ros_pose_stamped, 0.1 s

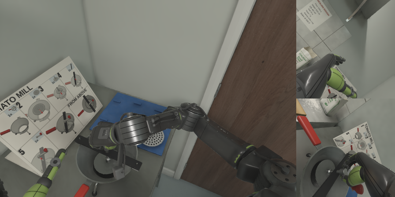R 516 -106 166, 15 -33 -93, 91 40 0, 12, tips 15 32 124, 24 61 125, 8 57 125, -10 43 56, -22 42 51. L 495 98 414, 64 -76 12, -75 -65 -10, 96, tips 15 12 123, 21 -106 124, 4 -106 125, -13 -107 122, -28 -104 102. Camera 239 135 727, 35 -64 -68, -84 -54 7
right_pose: {position: {x: 0.5165, y: -0.1065, z: 0.1662}, orientation: {x: 0.537, y: 0.824, z: -0.099, w: 0.154}}
right_gripper: {position: 0.0115}
right_thumb: {thumb_x: 0.0155, thumb_y: 0.0321, thumb_z: 0.1244}
right_index: {index_x: 0.0235, index_y: 0.0607, index_z: 0.1250}
right_middle: {middle_x: 0.0080, middle_y: 0.0565, middle_z: 0.1250}
right_ring: {ring_x: -0.0099, ring_y: 0.0431, ring_z: 0.0558}
right_little: {little_x: -0.0217, little_y: 0.0418, little_z: 0.0509}
left_pose: {position: {x: 0.4954, y: 0.0981, z: 0.4136}, orientation: {x: 0.586, y: -0.309, z: 0.694, w: 0.281}}
left_gripper: {position: 0.0960}
left_thumb: {thumb_x: 0.0150, thumb_y: 0.0120, thumb_z: 0.1231}
left_index: {index_x: 0.0211, index_y: -0.1056, index_z: 0.1242}
left_middle: {middle_x: 0.0040, middle_y: -0.1062, middle_z: 0.1253}
left_ring: {ring_x: -0.0126, ring_y: -0.1069, ring_z: 0.1215}
left_little: {little_x: -0.0282, little_y: -0.1044, little_z: 0.1022}

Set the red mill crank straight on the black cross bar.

right_pose: {position: {x: 0.5169, y: -0.1070, z: 0.1641}, orientation: {x: 0.536, y: 0.824, z: -0.104, w: 0.150}}
right_gripper: {position: 0.0000}
right_thumb: {thumb_x: 0.0183, thumb_y: 0.0612, thumb_z: 0.1124}
right_index: {index_x: 0.0211, index_y: 0.0472, index_z: 0.1202}
right_middle: {middle_x: 0.0055, middle_y: 0.0421, middle_z: 0.1177}
right_ring: {ring_x: -0.0100, ring_y: 0.0426, ring_z: 0.0560}
right_little: {little_x: -0.0210, little_y: 0.0410, little_z: 0.0516}
left_pose: {position: {x: 0.4968, y: 0.0980, z: 0.4131}, orientation: {x: 0.587, y: -0.309, z: 0.694, w: 0.281}}
